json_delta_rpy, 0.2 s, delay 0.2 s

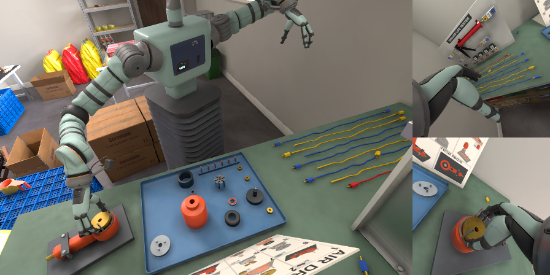R 377 -614 81, 10 8 -99, 72 -70 2, 49, tips 13 7 104, 21 70 105, 6 69 105. L 455 233 362, 0 0 -100, -100 0 0, 81, tips 13 10 103, 18 -89 104, 3 -90 105. Base. Camera 846 -544 609, -61 47 -64, 67 73 -10

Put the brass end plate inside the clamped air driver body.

{"right": {"position": {"x": 0.1, "y": 0.1, "z": 0.8}, "thumb": {"thumb_x": 0.0, "thumb_y": -9.1, "thumb_z": 0.0}, "index": {"index_x": 0.9, "index_y": 5.0, "index_z": 0.0}, "middle": {"middle_x": 0.2, "middle_y": 6.6, "middle_z": 0.8}}}
